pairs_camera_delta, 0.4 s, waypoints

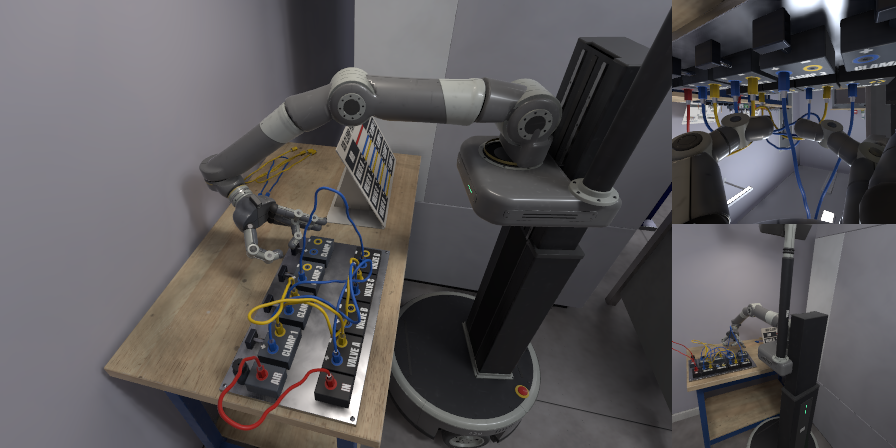R -121 69 892, 66 74 -16, 70 -52 49, 21, tips 0 -23 158, 30 125 157, 0 21 160, -30 116 164. Base. Camera 747, -2 -76 -65

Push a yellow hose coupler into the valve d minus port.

position x=-38 y=-55 z=+40 rotation rx=+9.8 ry=+9.8 rz=+5.2 grip=-1 thumb thumb_x=+0 thumb_y=-1 thumb_z=+0 index index_x=+0 index_y=+0 index_z=+0 middle middle_x=+0 middle_y=+0 middle_z=+0 ring ring_x=+0 ring_y=+6 ring_z=-5 | base forward=+0 left=+0 turn_left=+0.0
